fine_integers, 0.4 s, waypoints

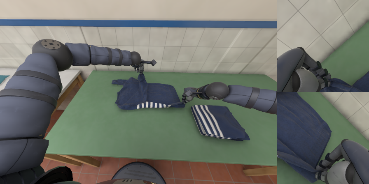R 530 -236 61, 0 0 -100, 98 21 0, 0, tips 14 39 125, 20 53 126, 7 52 127, -13 47 122, -27 49 109. L 721 59 129, 21 -2 -98, -97 9 -21, 0, tips 15 -41 125, 23 -51 126, 5 -51 126, -12 -47 121, -28 -49 110. Head 7 46. Camera 130 10 520, 69 8 -72, 12 -99 0
52958,-23625,6092,-19777,-24393,2,0,1446,3927,12543,1966,5350,12647,660,5207,12668,-1277,4681,12153,-2715,4861,10907,72078,5923,12862,-20182,22072,-2342,0,1499,-4069,12522,2269,-5114,12596,491,-5141,12590,-1227,-4678,12148,-2803,-4855,10966,1217,7980

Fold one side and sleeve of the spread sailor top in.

52974,-23571,5245,-20099,-24200,89,0,1894,7600,10725,1948,3199,11713,512,3936,11985,-1277,4674,12154,-2707,4857,10908,71693,5431,12384,-20479,21878,-2241,39,1952,-7632,10743,1845,-3056,11648,475,-4199,12056,-1227,-4672,12149,-2796,-4851,10966,1217,7975
